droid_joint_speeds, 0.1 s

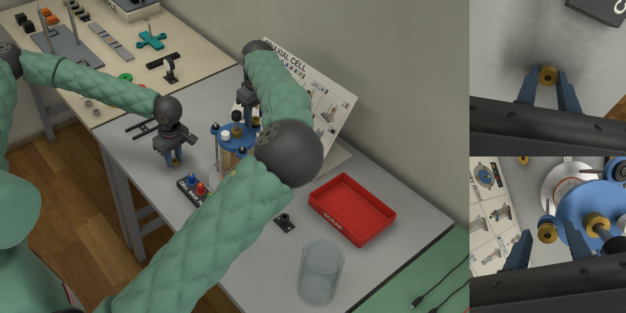R joints 125 7 -123 81 -49 73 144, 826 114 228, 0 0 -100, -100 -4 0, 47. L joints 105 61 -112 120 91 -78 152, 658 312 18, -1 0 -100, -100 -8 1, 27. Torso joints 523. Base. Camera 82 -666 1151, 46 54 -71, 76 -65 -1

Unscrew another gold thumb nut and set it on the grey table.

[0.00, -0.01, 0.00, -0.02, 0.00, 0.01, -0.01, 0.93, 0.00, -0.01, 0.00, 0.01, -0.04, -0.01, 0.07, 0.52, 0.000, 0.000, 0.000, 0.00]
